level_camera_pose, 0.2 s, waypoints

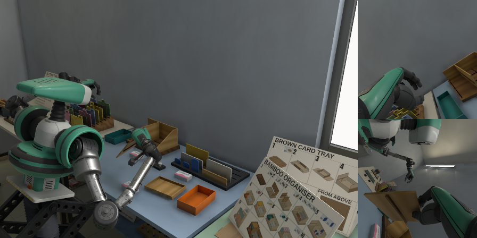R -199 624 1469, -16 46 87, -53 -79 32, 1, tips 13 38 125, 24 52 126, 7 56 125, -10 43 55, -22 42 51. L -485 507 1849, 32 87 37, -58 49 -65, 19, tips 15 -30 125, 23 -63 126, 7 -64 125, -10 -41 65, -22 -39 60. Base. Camera 1605, 0 33 94, 100 -1 0
R450656617484546587447421532001t500500500i500500500m500500500r500500500l500500500 L379627712532587537442549435019t500500500i500500500m500500500r500500500l500500500 B500500500

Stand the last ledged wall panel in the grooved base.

R443653636485547587437427528000t503516494i498491496m499492496r501499501 Lt499500499i500500499
